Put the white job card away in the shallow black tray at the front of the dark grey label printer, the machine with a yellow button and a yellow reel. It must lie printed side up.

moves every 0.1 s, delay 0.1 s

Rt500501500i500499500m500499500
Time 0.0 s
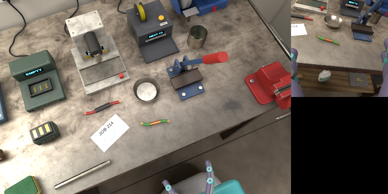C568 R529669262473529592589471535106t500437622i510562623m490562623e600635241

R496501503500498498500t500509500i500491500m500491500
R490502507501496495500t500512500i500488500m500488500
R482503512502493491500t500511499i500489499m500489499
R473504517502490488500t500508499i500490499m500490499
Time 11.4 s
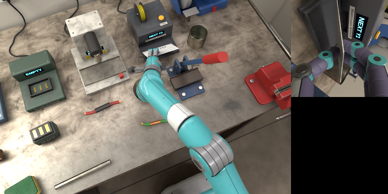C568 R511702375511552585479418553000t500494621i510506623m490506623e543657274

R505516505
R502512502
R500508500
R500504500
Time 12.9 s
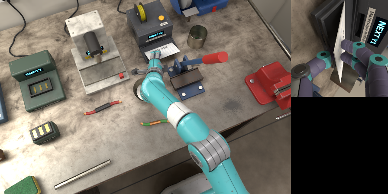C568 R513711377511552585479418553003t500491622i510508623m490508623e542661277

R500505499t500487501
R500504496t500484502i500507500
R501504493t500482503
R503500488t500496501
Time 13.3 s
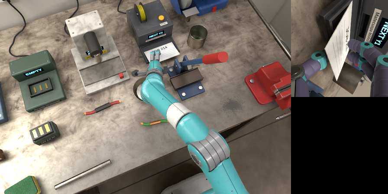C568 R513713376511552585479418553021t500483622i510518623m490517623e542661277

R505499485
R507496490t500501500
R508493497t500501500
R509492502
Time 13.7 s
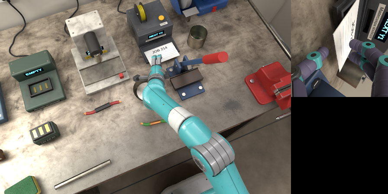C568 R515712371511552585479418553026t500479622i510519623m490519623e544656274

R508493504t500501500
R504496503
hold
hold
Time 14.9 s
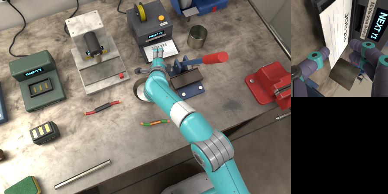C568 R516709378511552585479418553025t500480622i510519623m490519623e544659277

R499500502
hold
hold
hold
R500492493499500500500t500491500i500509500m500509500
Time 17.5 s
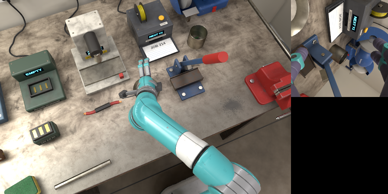C568 R504683344506558581471423557084t500451622i510549623m490549623e549641254

done
